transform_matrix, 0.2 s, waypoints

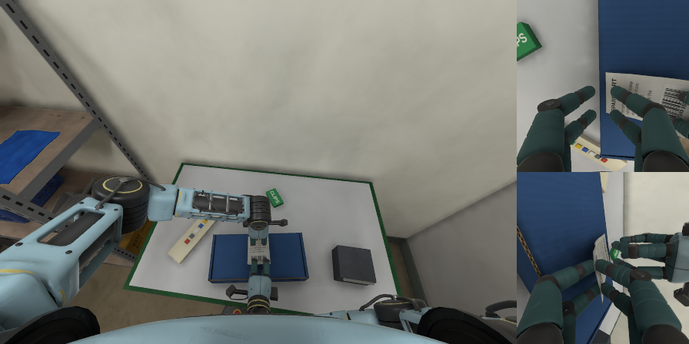R 274 -3 124, 87 -2 -50, 50 -12 86, 0, tips 18 -14 126, 19 -3 127, -19 3 129, -19 -7 130. L 372 0 119, 9 0 -100, -100 -1 -9, 19, tips 19 17 131, 19 -18 131, -19 -17 131, -19 18 131. Base. Head 0 53. Camera 127 0 817, 60 0 -80, 0 -100 0
right matrix: 0.072 0.496 0.865 0.274 0.993 -0.116 -0.017 -0.003 0.092 0.861 -0.501 0.124; gripper: 0.000; thumb: 0.018 -0.014 0.126; index: 0.019 -0.003 0.127; middle: -0.019 0.003 0.129; ring: -0.019 -0.007 0.130
left matrix: 0.015 -0.996 0.090 0.372 -1.000 -0.015 0.003 0.000 -0.002 -0.090 -0.996 0.119; gripper: 0.019; thumb: 0.019 0.017 0.131; index: 0.019 -0.018 0.131; middle: -0.019 -0.017 0.131; ring: -0.019 0.018 0.131
base: 0.000 0.000 0.000
head: 0.001 0.929

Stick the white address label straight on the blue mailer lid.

right matrix: 0.072 0.496 0.865 0.274 0.993 -0.115 -0.017 -0.003 0.092 0.861 -0.501 0.124; thumb: 0.018 -0.006 0.123; index: 0.019 -0.020 0.115; middle: -0.019 -0.024 0.109; ring: -0.019 0.024 0.109
left matrix: 0.015 -0.996 0.090 0.370 -1.000 -0.015 0.003 0.000 -0.002 -0.090 -0.996 0.109; thumb: 0.019 0.018 0.132; index: 0.019 -0.017 0.131; ring: -0.019 0.017 0.132
head: 0.003 0.927
